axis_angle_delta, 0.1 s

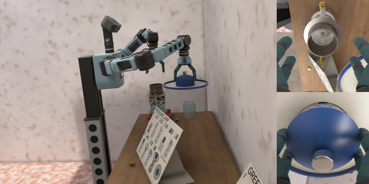R 527 -205 1153, -1 1 -100, -100 9 1, 104, tips 19 -60 132, 19 61 132, -19 60 132, -19 -60 132. L 353 -24 1186, 0 1 -100, 100 -9 0, 95, tips 18 56 132, 19 -55 131, -19 -56 131, -19 56 131. Base. Camera 342 -1699 1414, -7 97 -21, 99 5 -9

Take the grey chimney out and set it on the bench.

right position: 1.9 -1.6 -2.1; rotation: -0.54 -0.83 -0.14 0.9; gripper: 9.0; thumb: -0.1 2.3 0.4; index: 0.0 -3.7 0.4; middle: 0.0 -3.8 0.2; ring: 0.0 3.8 0.2
left position: -0.3 -2.7 -3.1; rotation: -0.98 -0.21 0.02 0.7; gripper: 9.5; thumb: 0.0 0.0 0.0; index: 0.0 0.0 0.0; middle: 0.0 0.0 0.0
base: 0.0 0.0 0.0
